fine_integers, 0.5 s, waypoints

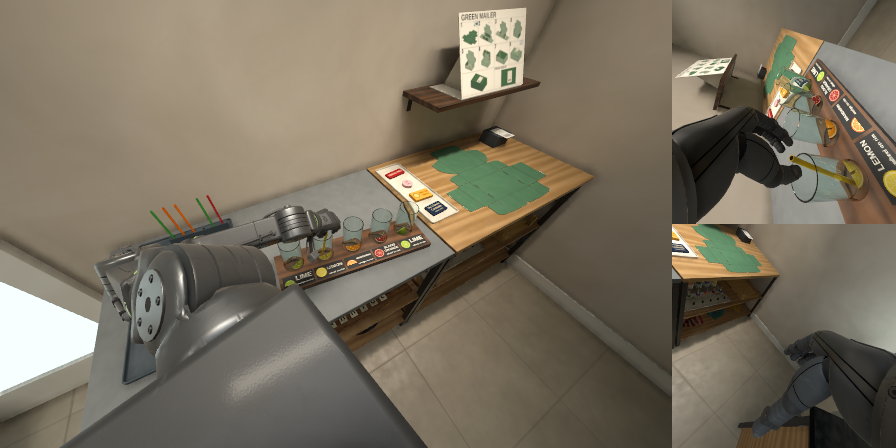R 387 -390 1310, 0 0 -100, 100 0 0, 81, tips 13 -10 103, 18 89 104, 3 90 105, -11 90 102, -24 88 86. L 362 411 1062, 15 36 -92, -99 13 -11, 25, tips 13 -21 105, 20 -58 106, 5 -58 105, -8 -34 55, -18 -33 50. Base. Head 50 48. Camera 102 60 1586, 43 51 -74, 76 -64 0
38686,-39013,131011,-22200,-22198,2,8060,1253,-1036,10329,1775,8900,10427,331,8963,10528,-1055,8991,10218,-2367,8784,8576,36173,41063,106194,-18526,20611,2339,2474,1268,-2058,10479,1973,-5787,10582,490,-5795,10545,-804,-3375,5536,-1793,-3259,4971,0,0,0,8704,8391

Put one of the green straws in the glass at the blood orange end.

38673,-39039,131007,-22202,-22200,-11,8060,1252,-1034,10329,1776,8898,10428,330,8961,10529,-1056,8989,10218,-2368,8783,8577,37396,55912,109646,-20484,16980,3974,2454,1284,-2061,10481,1953,-5820,10611,487,-5803,10542,-807,-3367,5537,-1774,-3262,4978,12,-1,0,8700,8390
